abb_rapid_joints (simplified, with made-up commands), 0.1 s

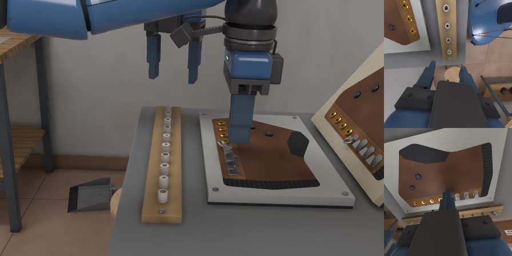R joints -5 22 80 0 -102 18, 566 -172 25, 0 0 -100, -22 -98 0, 0. L joints -24 20 89 0 -109 -94, 512 27 58, 0 0 -100, -88 47 0, 60. Torso joints 842. Base. Camera 350 -703 266, 25 89 -38, 97 -24 5
T_ROB_R: MoveAbsJ [-5.1,21.8,80.5,0.1,-102.3,17.7], v10, fine, tool0;
T_ROB_R: g_MoveTo 0.0;
T_ROB_L: MoveAbsJ [-23.5,20.1,89.0,0.0,-109.3,-94.2], v10, fine, tool0;
T_ROB_L: g_MoveTo 60.3;
Set_torso [842.1];
Set_base [0.0,0.0,0.0];

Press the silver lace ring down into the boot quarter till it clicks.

T_ROB_R: MoveAbsJ [-5.1,21.6,79.4,0.1,-101.1,17.8], v50, fine, tool0;
Set_base [-0.2,0.1,0.0];
